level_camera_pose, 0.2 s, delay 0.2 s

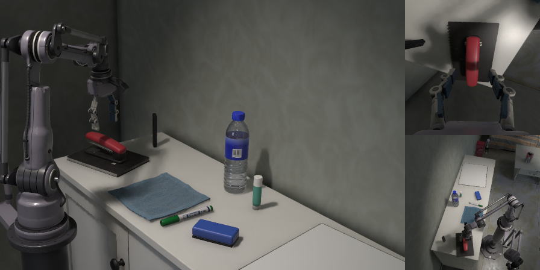R -293 627 1696, 2 100 6, -55 6 -83, 70. Camera 766, 1 37 93, 100 -2 0
R427657674502600506445506417070

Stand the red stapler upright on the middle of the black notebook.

R426644673503600506445507417070
